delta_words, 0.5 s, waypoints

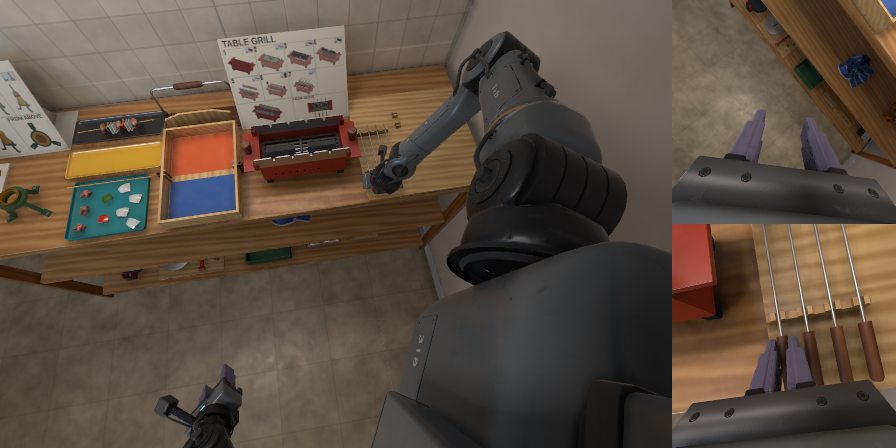R 126 895 515, -8 87 49, 99 0 16, 13. L -258 721 -90, -31 87 39, 66 -10 74, 46. Base. Head -69 69. Camera 932, 0 93 36, 100 0 0

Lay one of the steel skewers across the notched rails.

R up 35 tipaway 0 close 13 B500500500
